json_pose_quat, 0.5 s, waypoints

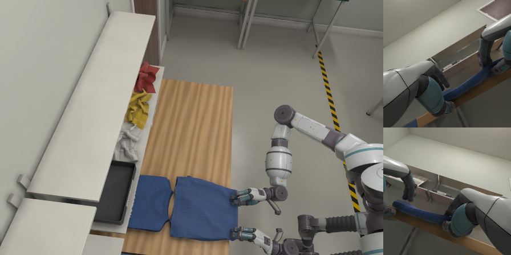R 654 -52 799, 86 32 -39, 41 0 91, 3, tips 23 48 151, 30 70 153, 6 72 154. L 645 106 799, 90 -9 -42, -42 3 -91, 44, tips 21 -26 153, 30 -90 154, 6 -90 154. Base. Camera 908 517 2194, 1 -59 -81, -99 -10 7
{"right": {"position": [0.654, -0.052, 0.799], "rotation": [0.283, 0.525, 0.648, 0.473], "gripper": 0.003, "thumb": [0.023, 0.048, 0.151], "index": [0.030, 0.070, 0.153], "middle": [0.006, 0.072, 0.154]}, "left": {"position": [0.645, 0.106, 0.799], "rotation": [0.360, -0.569, 0.620, -0.401], "gripper": 0.044, "thumb": [0.021, -0.026, 0.153], "index": [0.030, -0.090, 0.154], "middle": [0.006, -0.090, 0.154]}, "base": [0.000, 0.000, 0.000]}

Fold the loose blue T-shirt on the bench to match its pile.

{"right": {"gripper": 0.000, "thumb": [0.024, 0.066, 0.144], "index": [0.030, 0.058, 0.148], "middle": [0.007, 0.065, 0.151]}, "left": {"position": [0.646, 0.083, 0.799], "rotation": [0.322, -0.554, 0.633, -0.435], "thumb": [0.022, -0.026, 0.153]}}
